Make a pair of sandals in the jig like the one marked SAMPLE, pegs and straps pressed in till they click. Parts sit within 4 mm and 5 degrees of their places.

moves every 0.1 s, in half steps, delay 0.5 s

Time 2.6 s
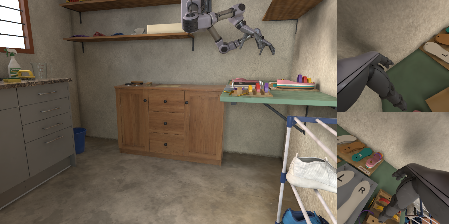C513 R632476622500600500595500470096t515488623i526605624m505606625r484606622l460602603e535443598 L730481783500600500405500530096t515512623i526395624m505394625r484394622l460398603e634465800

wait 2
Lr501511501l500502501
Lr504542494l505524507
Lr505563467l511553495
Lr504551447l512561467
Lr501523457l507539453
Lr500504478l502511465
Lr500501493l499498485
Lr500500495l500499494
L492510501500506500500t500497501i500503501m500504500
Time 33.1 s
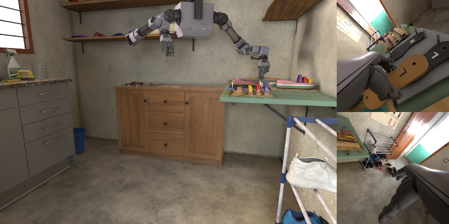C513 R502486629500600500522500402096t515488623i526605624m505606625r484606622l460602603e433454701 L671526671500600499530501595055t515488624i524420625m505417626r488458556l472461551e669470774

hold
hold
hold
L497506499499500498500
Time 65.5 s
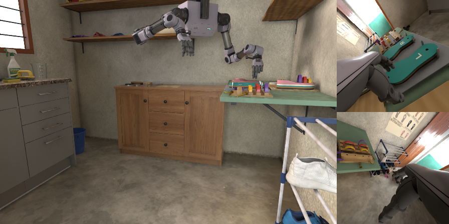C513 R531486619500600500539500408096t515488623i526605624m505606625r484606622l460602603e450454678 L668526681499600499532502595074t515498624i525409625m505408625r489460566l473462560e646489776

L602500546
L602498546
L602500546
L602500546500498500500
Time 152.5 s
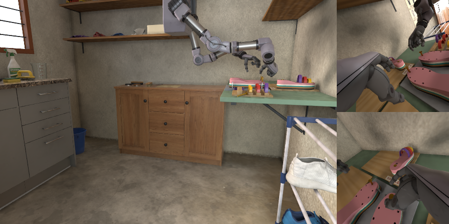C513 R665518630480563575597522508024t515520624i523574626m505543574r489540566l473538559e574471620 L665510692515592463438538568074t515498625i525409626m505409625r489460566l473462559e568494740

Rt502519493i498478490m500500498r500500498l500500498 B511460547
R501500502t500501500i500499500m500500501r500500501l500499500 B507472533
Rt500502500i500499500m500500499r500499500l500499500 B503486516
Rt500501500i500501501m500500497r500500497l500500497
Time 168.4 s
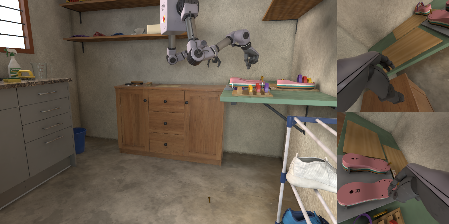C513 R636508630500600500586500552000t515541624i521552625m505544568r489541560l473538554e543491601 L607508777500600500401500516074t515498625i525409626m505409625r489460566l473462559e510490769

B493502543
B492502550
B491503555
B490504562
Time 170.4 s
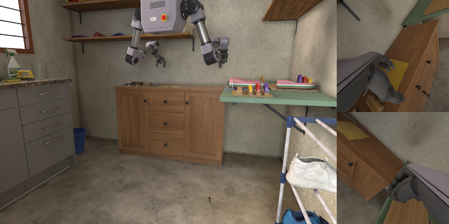C513 R611508739500600500514500599000t515541624i521552625m505544568r489541560l473538554e575491647 L479508809500600500425500433074t515498625i525409626m505409625r489460566l473462559e425490732

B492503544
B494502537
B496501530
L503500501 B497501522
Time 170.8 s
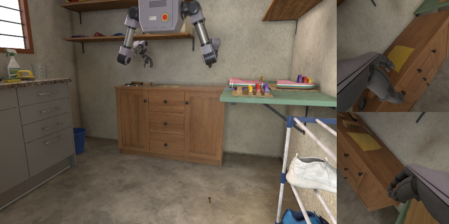C513 R593508757500600500494500600000t515541624i521552625m505544568r489541560l473538554e576491660 L449508800500600500440500420074t515498625i525409626m505409625r489460566l473462559e412490713

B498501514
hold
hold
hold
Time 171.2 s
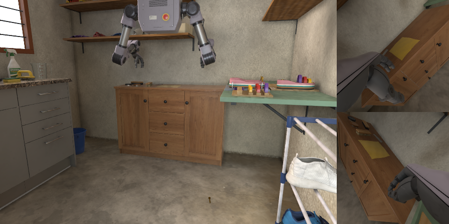C513 R579508767500600500481500598000t515541624i521552625m505544568r489541560l473538554e575491670 L431508791500600500451500413074t515498625i525409626m505409625r489460566l473462559e405490698

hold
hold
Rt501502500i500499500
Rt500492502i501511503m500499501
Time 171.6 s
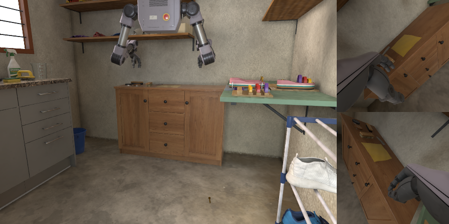C513 R575508770500600500478500597000t515541624i521552625m505544568r489541560l473538554e574491673 L427508788500600500454500411074t515498625i525409626m505409625r489460566l473462559e404490694

Rt500476504i502525504m500499503r500500502l500500501
Rt501461502i504541502m500499505r500499504l500500503
Rt501462499i504539498m500500505r500499505l500499504
Rt500469496i503528496l500499504
Rt499481496i501514496r500500502
Rm500500501
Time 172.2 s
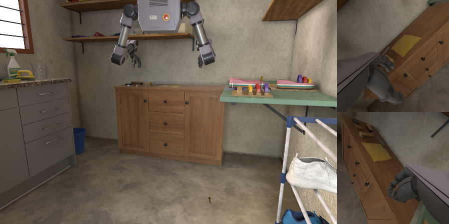C513 R576508770500600500478500597000t515540624i521554626m505544568r489541560l473538554e574491672 L427508788500600500454500411074t515498625i525409626m505409625r489460566l473462559e404490694

hold
hold
R501528496496494499500t500504501i500501500
R503560489491488499500t500508501i500498500
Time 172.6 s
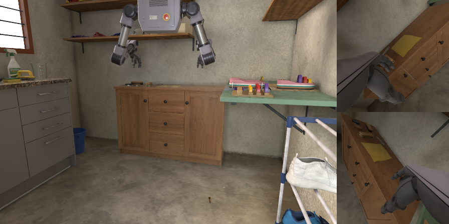C513 R576508770500600500478500597063t515495625i525601626m505543573r489540565l473538559e574491672 L427508788500600500454500411074t515498625i525409626m505409625r489460566l473462559e404490694

R503576482491484499500t500511501i499495500
R502582480491482499500t500511500i499491500
R503584478489482499500t500511495i499490498
R500584475489482499500t500511490i499490494
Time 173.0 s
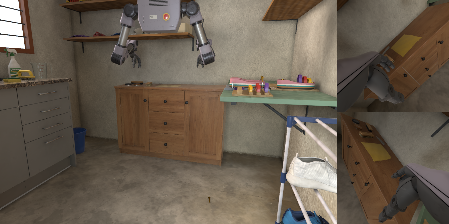C513 R576508770500600500477500597069t515488623i525601626m505543574r489540566l473537559e574491672 L427508788500600500454500411074t515498625i525409626m505409625r489460566l473462559e404490694

R501584470491482499500t500511486i499491489
R499582466492482501500t500510488i499491487
R498580463492484501500t500510493i499491489
R497578461492484501500t500510497i499490494
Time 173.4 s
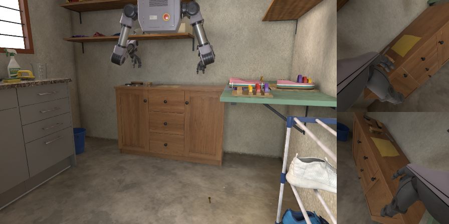C513 R576523766501600493467507594055t515500624i525595626m505543574r489540566l473537559e573491670 L427508788500600500454500411074t515498625i525409626m505409625r489460566l473462559e404490694

R496578457492484503500t500510499i499490498
R497576454492484503500t500510500i499490500
R497572453494486502500t500505500i499495500
R494570449494486502500t501503498i500494497m500500499r500500499l500500499
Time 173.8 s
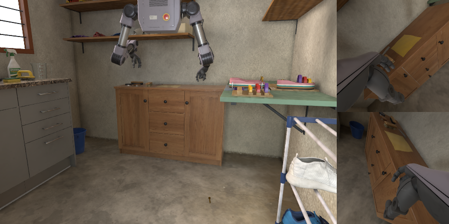C513 R577542760503599486454514588033t515514611i524581615m505543574r489540566l473537559e571492668 L427508788500600500454500411074t515498625i525409626m505409625r489460566l473462559e404490694

R492570446494486502500t500493500i500499500m500501500r500500501l500500501
R490568444495488504500t500496500i500497500
R489566441495488504500t500500501m500500501r500500501l500500501
R490562438495488504500
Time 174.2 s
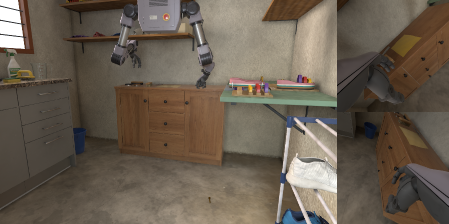C513 R576561749504598480442519580013t515528609i523567610m505543574r489540566l473537559e568492665 L427508788500600500454500411074t515498625i525409626m505409625r489460566l473462559e404490694

R490558438495488504500t500505500
R489556436494488502500t500505498i499495498m500500499r500500499l500500499
R488556432494488502500t502515494i499486493m500500497r500500497l500500497
R487554430497488503500t500501500i500500501m500500499r500500499l500500499
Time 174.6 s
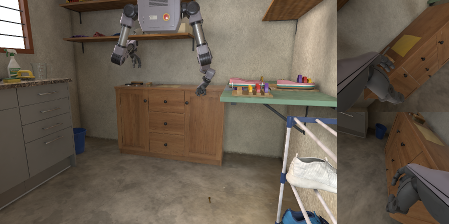C513 R574575738504597477435520573015t515525608i522564609m505544574r489540566l473537560e566493663 L427508788500600500454500411074t515498625i525409626m505409625r489460566l473462559e404490694

R487550430497490503500t500503499i500499500m500500499
R485548425495490504500t499494503i501508504m500500502r500500502l500500502
R483544423495490504500r500500501l500500501
R484540427497490503500
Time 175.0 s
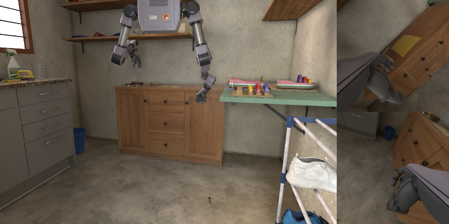C513 R572588724504596473428521566008t516530608i522562609m505544575r489540566l473537560e565493661 L427508788500600500454500411074t515498625i525409626m505409625r489460566l473462559e404490694

R485538423497490503500
R484536421496490501500
R482534420496490501500
R480532420497490503500
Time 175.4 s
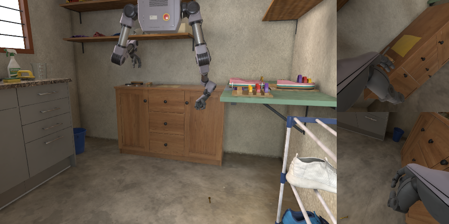C513 R569600708503595470422521559002t516535607i522558608m505544573r489540565l473537559e563493659 L427508788500600500454500411074t515498625i525409626m505409625r489460566l473462559e404490694

R481528418495490504500
R483522417496492501500
R482520415496492501500
R480518416495490504500
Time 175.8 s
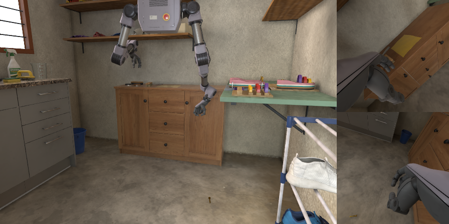C513 R566608691504595468417521552007t516531608i522562609m505544575r489540566l473537560e561493657 L427508788500600500454500411074t515498625i525409626m505409625r489460566l473462559e404490694

R479514418495490504500
R481512418496492501500
R482510426496492501500
R487506443496494501500
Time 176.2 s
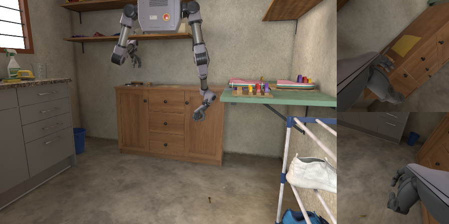C513 R561614673504594465414521546007t516531608i522562609m505544575r489540566l473537560e559493654 L427508789500600500454500411074t515498625i525409626m505409625r489460566l473462559e404490694

R496504474
hold
R500500500
hold
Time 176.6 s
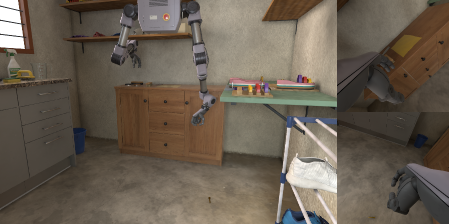C513 R556618652505593462410521538007t516531608i522562609m505544575r489540566l473537560e557493652 L427508788500600500454500411074t515498625i525409626m505409625r489460566l473462559e404490694

hold
R500502500e499504498 L500504500
R501508502e499510498 L500510500e500510500
R500516500e500516500 L500516500e500516500
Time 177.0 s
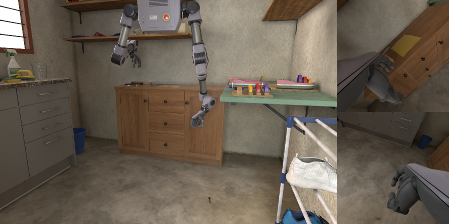C513 R555619647506592462409521536007t516531608i522562609m505544575r489540566l473537560e556493652 L427508788500600500454500411074t515498625i525409626m505409625r489460566l473462559e404490694

R500524500e500524500 L500522500e500522500
R500530500e499530498 L500528500e500530500
R500534500e499534496 L500532500e500534500
R500538500e501538502 L500538500e500538500
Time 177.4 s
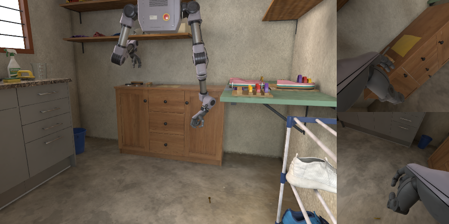C513 R555619647506592461409521536007t516531608i522562609m505544575r489540566l473537560e556493652 L427508788500600500454500411074t515498625i525409626m505409625r489460566l473462559e404491694

R500546500e502544518 L500546500e501540497
R501552502e504548539 L500552500e503542497
R501548502e503546528 L500548500e503542497
R500544500e503542516 L500542500e502540499
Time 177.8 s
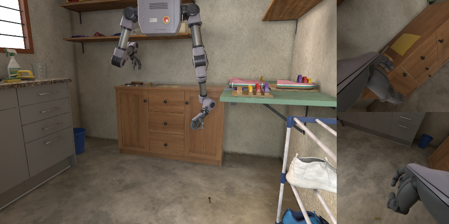C513 R555625647506592462409521536007t516531608i522562609m505544575r489540566l473537560e556500653 L427514788500600500454500411074t515498625i525409626m505409625r489460566l473462559e404498694

R501540497e500542500 L499540498e500542500
R500540500e499540492 L500540500e500542500
R500540500e499540496 L500540500e500542500
R500540500e500540506 L500540500e500540500
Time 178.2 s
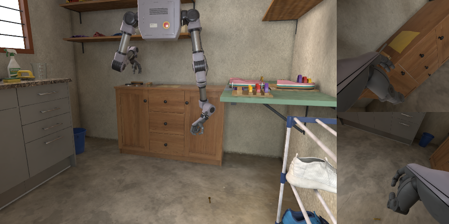C513 R555634647506592462409521536007t516531608i522562609m505544575r489540566l473537560e557507657 L427523788500600500454500411074t515498625i525409626m505409625r489460566l473462559e405504693

R500540500e499540498 L500538500e500540500
R501542502e499542496 L500540500e500542500
R499544498e499542504 L500542500e500542500
R500542500e499542498 L500542500e500542500
